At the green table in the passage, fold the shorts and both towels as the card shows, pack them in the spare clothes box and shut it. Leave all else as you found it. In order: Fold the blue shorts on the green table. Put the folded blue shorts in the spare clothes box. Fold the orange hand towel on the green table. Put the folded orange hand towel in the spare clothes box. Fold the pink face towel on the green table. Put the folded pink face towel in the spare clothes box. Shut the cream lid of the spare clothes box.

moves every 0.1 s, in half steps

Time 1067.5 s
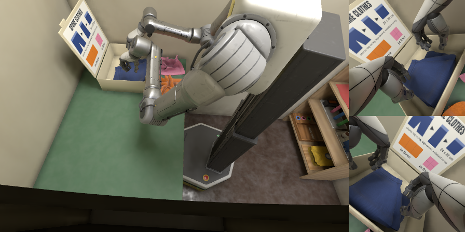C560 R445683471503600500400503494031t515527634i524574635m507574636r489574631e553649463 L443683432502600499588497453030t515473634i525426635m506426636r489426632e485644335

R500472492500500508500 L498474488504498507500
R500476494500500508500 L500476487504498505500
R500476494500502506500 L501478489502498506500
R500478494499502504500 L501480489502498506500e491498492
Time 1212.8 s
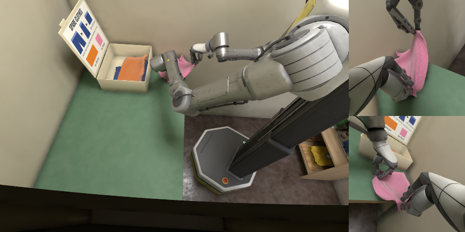C560 R536690459493600505416491554001t516536634i525552635m502554636r489550631e648655446 L498710445501600503460503409000t516465633i526450634m504451634r489449631e517638345

Rt504533486 L499472496502496499500t503470488
Rt504533486 L497470497502494499500t503470488
Rt504533486 L494470495502494499500t503470488
Rt504533486 L494470494502494499500t503470488
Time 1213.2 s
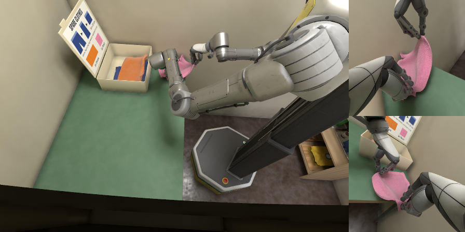C560 R536690459493600505416491554001t516536634i525552635m502554636r489550631e648655446 L497704445502600504463505407000t516465634i526450634m504451634r489449631e516638341

Rt504533486 L494470494502494499500t503470488
Rt504533486 L492472494502492499500t503470488
Rt504533486 L490474495504492499500t503470488
Rt504533486 L490474495504494499500t503470487
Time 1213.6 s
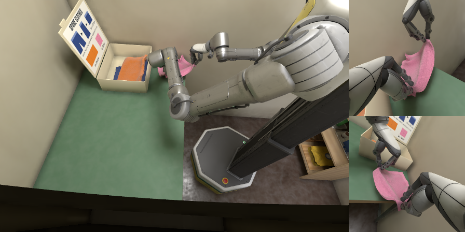C560 R536690459493600505416491554001t516536634i525552635m502554636r489550631e648655446 L495698444502600506469507405000t516465634i526449634m504451634r489449631e515639338

Rt504533486 L490472495502494499500t503470487
Rt504533486 L489474493502494499500t503470487
Rt504533486 L489478493502494499500t503470488
Rt504533486 L487480493502494499500t503470488
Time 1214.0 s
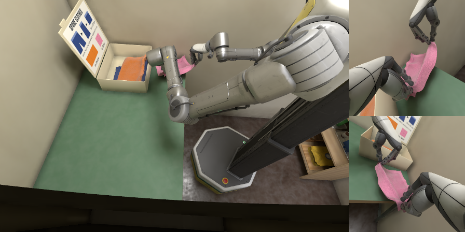C560 R536690459493600505416491554001t516536634i525552635m502554636r489550631e648655446 L492693443502600508473508404000t516464634i526449635m504451634r489449631e514639335

Rt504533486 L488480495t503470488
Rt504533486 L492488496500498500500t503470487
Rt504533486 L499494498t503470487
Rt504533486 Lt503470487
Rt504533486 Lt503470487
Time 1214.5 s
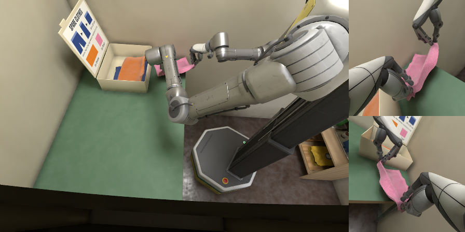C560 R536690459493600505416491554001t516536634i525552635m502554636r489550631e648655446 L491691443502600508475508404000t516464634i526449635m503451634r489449631e513638334

Rt504533486 Lt503470487
Rt504533486 Lt503470487
R500490494t504533486 L498488492500498500500t503470487
R499478490501498502500t504533486 L496476487502496499500t503470487
R498470486t504533486 L497470482503496501500t503470487
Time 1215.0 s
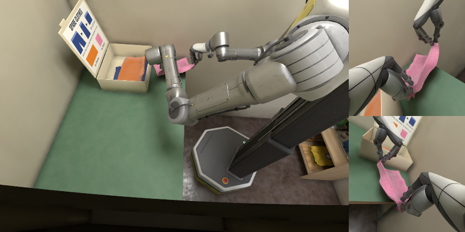C560 R535688458492600505416491553001t516536634i525552635m502554636r489550631e647655446 L491689442502600509476509403000t516464634i526449635m503451634r489449631e513638333

R495470485501498502500t504533486 L495468478503494501500t503470487
R493468483t504533486 L493466479502494499500t503470487
R493468483502498499500t504533486 L493466479502494499500t503470487
R491468484503496501500t504533486 L493466477500494500500t503470487
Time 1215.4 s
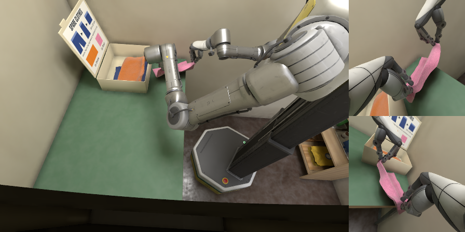C560 R534682455491599506415490552001t516536634i525552635m502554636r489550631e645655445 L489682438502599510481511402000t516464634i526449635m503451634r489449631e513639327

R489468485501496502500t504533486 L492466475500494500500t503470487
R489468485t504533486 L490466476502492499500t503470487
R486466483501498502500t504533486 L490468474502492499500t503470487
R484466484503496501500t504533486 L489468472502492499500t503470487
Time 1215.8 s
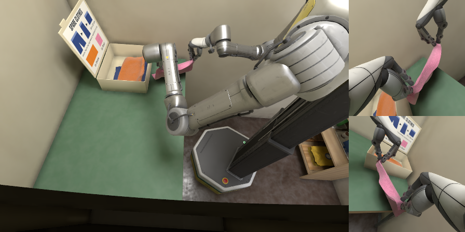C560 R531676452490599506414489551001t516536634i525552635m502554636r489550631e641655445 L487676433501599511486511402000t516464634i526449635m503451634r489449631e512638322

R484468482503494501500t504533486e473496513 L489468472502490499500t503470487
R480468483501492502500t504533486 L489470470502486499500t503470487
R477466486501490502500t504533486 L489468470502484499500t503470487
R474466485501492502500t504533486 L488468468500482500500t503470487
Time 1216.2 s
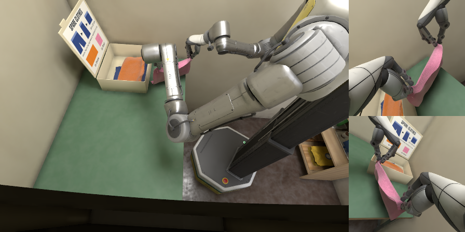C560 R526668448488599506412487545001t516536634i525552635m502554637r489550631e634654447 L484668426500599513496513401000t516464633i526449635m503451634r489449631e513639316

R470466484501492502500t504533486 L485470467500482500500t503470487
R468470485501490502500t504533486 L484470467502482499500t503471487
R468472485501490502500t504533486 L484472467503482501500t503471487
R467476483501492502500t504533486 L483476466503482501500t503471487
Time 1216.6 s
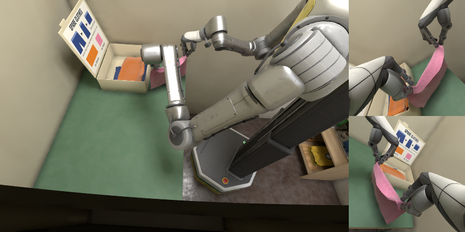C560 R518662445487599506409485539001t516536634i525551635m502554637r489550631e626653449 L480662419498599514510514402000t516463633i526449635m503451634r489449631e515640310

R467482483501492502500t504533486 L483480466502484499500t503471487
R467486483501490502500t504533486 L483484466500484500500t503471487
R469488480501490502500t504533486 L483488466500482500500t502479490m501504498e514508485
R471492480501490502500t504533486 L480490464501482502500t502479490e516510484
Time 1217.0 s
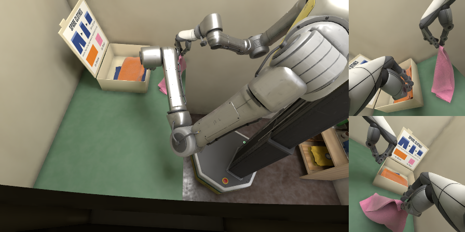C560 R511659441486599506407485533001t516536634i525551635m502554637r489550631e618652449 L476659411497599515523515404000t518456631i526450634m504454632r489450631e517641305

R469492480499488503500t504533486 L481490466501484502500t502479490
R469494480499488503500t504533486 L483494466500486500500t502479490i495512493m501500498r500495500
R471494480501490502500t504533486 L480492464500486500500t502479490
R471494480501490502500t504533486e469482520 L480494464500486500500t501481492i495511494m501500499
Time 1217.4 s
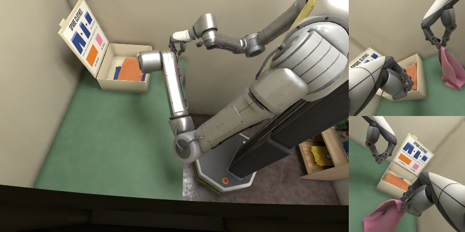C560 R503658436484599505405484525001t516536634i525551635m502554637r489550631e612650449 L471657404494599515534516407000t518455631i527449634m505452632r489446631e520642300

R471494480500490500500t504533486e468474537 L481494466501486502500t502491496i496507497m501499500
R473496481500490500500t504533486e469476529 L480494469501486502500t500500499i497503499m501497502
R473496481499492503500t504533486e472486511 L482496468500486500500t498508502i500499500m501495502
R473496481499492503500t504533486 L482496468500486500500t498509502i500499500m500496502
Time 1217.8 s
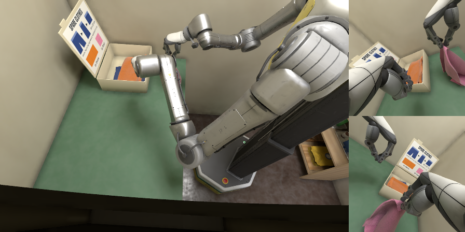C560 R496657432484599504403483518001t516536634i525551635m502554637r489550631e605646454 L466657396493599515544517412000t518457631i525447635m506450633r489445631e522642296

R476496482500492500500t504533486 L484496469501488502500
R476496482501492502500t504533486e474482510 L483496472501488502500t500501500i500501500
R478496482499492503500t504533486e475476527 L483498474500490500500t500501502i500498501m500498501
R488498489t504533486e482480522 L490498482500494500500t500500502
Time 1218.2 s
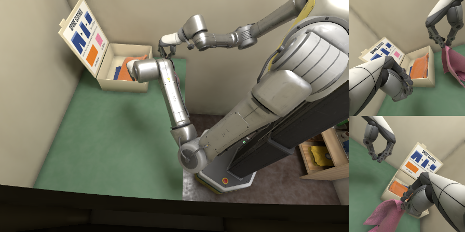C560 R490657427483599503402483512001t516536634i525551635m502554637r489550631e599642457 L461656390491598515551517416000t516463633i525447635m506446635r489445631e524642293

R497498499t504533486 Lt500499501
Rt504533486 Lt501496500
Rt504533486 Lt501494500i500501500
Rt504533486
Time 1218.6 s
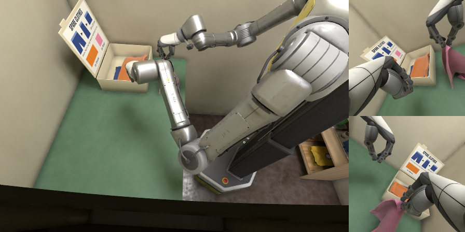C560 R490657427483598502402483512001t516536634i525551635m502554637r489550631e599641458 L461656389491598515552517417000t517460634i525444636m506445636r489445631e524642293

Rt504533486 Lt501496501
Rt504533486 Lt501496500
Rt504533486 L503498503t501494498i499504498m500502499
R504498501t504533486 Lt502484494i498509496m500505498
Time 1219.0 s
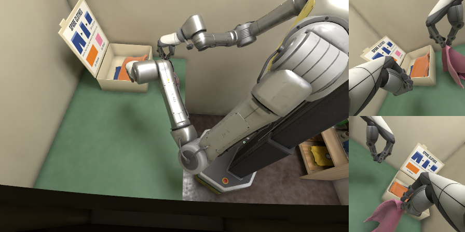C560 R490657427483598502402483512001t516536634i525551635m502554637r489550631e599641458 L461656389491598515552517417000t517457635i525445636m506445636r489445631e524642293

Rt504533486 Lt503473487i496516492m500508495
Rt504533486 Lt502481492i497511495m500505497
Rt504533486 Lt501491497i498506497m500502499
Rt504533486 Lt500501500i499502499m500499501
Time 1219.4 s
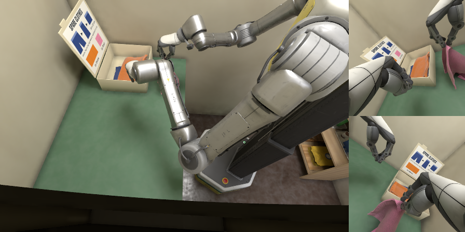C560 R490657427483598502402483512001t516536634i525551635m502554637r489550631e599641458 L461656389491598515552517417000t518453633i525445636m507447634r489445631e524642293

Rt504533486
Rt504533486 Li500502499
Rt504533486 Lt500499499
Rt504533486
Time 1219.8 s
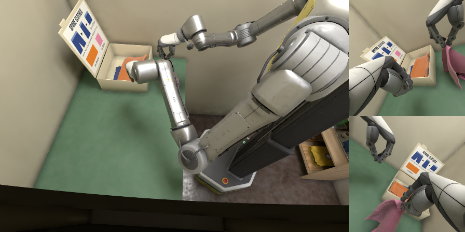C560 R490657427483598502402483512001t516536634i525551635m502554637r489550631e599641458 L461656389491598515552517417000t518455633i526445635m507447635r489445631e524642293

Rt504533486
Rt504533486 Li499502500
Rt504533486
Rt504533486
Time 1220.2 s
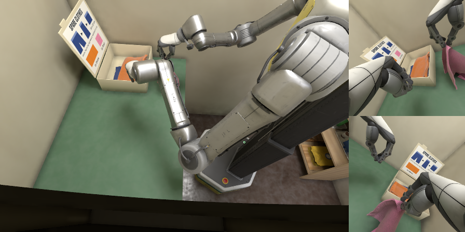C560 R490657427483598502402483512001t516536634i525551635m502554637r489550631e599641458 L461656389491598515552517417000t518456633i526445636m507447635r489445631e524642293

Rt504533486
Rt504533486
Rt504533486
Rt504533486
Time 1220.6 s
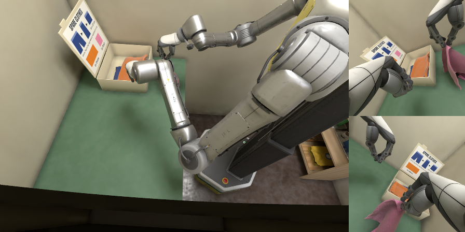C560 R490657427483598502402483512001t516536634i525551635m502554637r489550631e599641458 L461656389491598515552517417000t518456633i525445636m507447635r489445631e524642293

Rt504533486 Lt500498500
Rt504533486
Rt504533486
Rt504533486
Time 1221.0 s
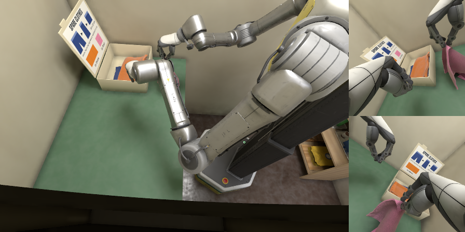C560 R490657427483598502402483512001t516536634i525551635m502554637r489550631e599641458 L461656389491598515552517417000t518456634i525445636m507447635r489445631e524642293

Rt504533486 Lt500497500i499503499
Rt504533486
Rt504533486 Lt500497499
Rt504533486 Lt500497499
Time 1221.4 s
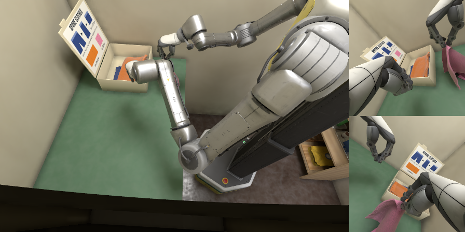C560 R490657427483598502402483512001t516536634i525551635m502554637r489550631e599641458 L461656389491598515552517417000t518455634i525445636m507446635r489445631e524642293

Rt504533486
Rt504533486
Rt504533486
Rt504533486
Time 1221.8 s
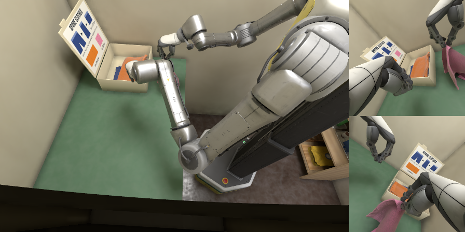C560 R490657427483598502402483512001t516536634i525551635m502554637r489550631e599641458 L461656389491598515552517417000t518455634i525445636m507446635r489445631e524642293

Rt504533486
Rt504533486 Lt500499499i500502499
Rt504533486 L506502500503496497500t499505500i501495501m500493501r500493501
Rt504533486 L508506500504492492500t497516500i502484501m501481502r500485501
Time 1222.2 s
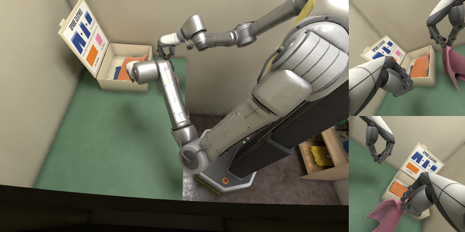C560 R490657427483598502402483512001t516536634i525551635m502554637r489550631e599641458 L462657389493598516554518418000t517457634i526443636m507443635r489441632e525643293

Rt504533486 L510508499506492492500t497521501i501475501m500477502r500480501
Rt504533486 L512508498506492492500t497520500i499482500m499479500r500480500
Rt504533486 L513510500506490492500i498488499r500487499
Rt504533486 L513510500507490489500r500493499
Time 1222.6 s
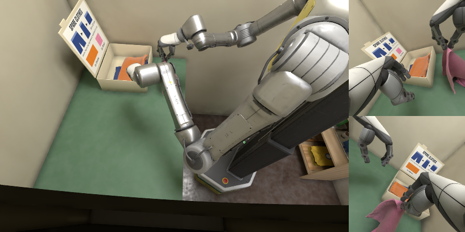C560 R490657427483598502402483512001t516536634i525551635m502554637r489550631e599641458 L464659389498598520561517423043t514479634i525421636m506419636r489420631e529645294

Rt504533486 L512512498507490489500m500498499
Rt504533486 L513514500507490489500
Rt504533486 L513516500507488489500
Rt504533486 L515518500509488489500
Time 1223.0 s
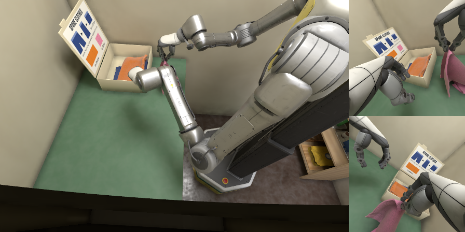C560 R490657427483598502402483512001t516536634i525551635m502554637r489550631e599641458 L466663389505596526569516429045t514480634i525419636m506418635r489418631e534648295

Rt504533486 L515518500509488489500
Rt504533486 L515518500507488489500
Rt504533486 L517522501507488489500
Rt504533486 L517522501508488487500
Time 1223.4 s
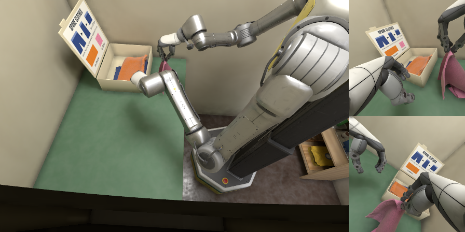C560 R490657427483598502402483512001t516536634i525551635m502554637r489550631e599641458 L469668389510594533576514437045t514480634i525419636m506418635r489418631e540651297

Rt504533486 L515522502508488487500
Rt504533486 L515524500508488487500
Rt504533486 L517526501509486489500
Rt504533486 L519526500509486489500
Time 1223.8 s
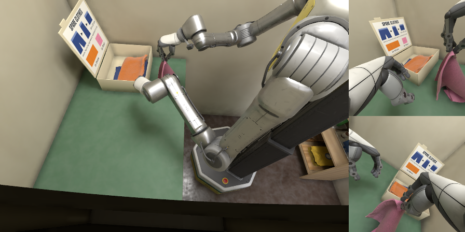C560 R490657427483598502402483512001t516536634i525551635m502554637r489550631e599641458 L473674390516590541583510446045t514480634i525419636m506418635r489418631e548654299

Rt504533486 L519526500508488487500
Rt504533486 L517526501508488487500
Rt504533486 L516526503511490488500
Rt504533486 L518528505513492490500
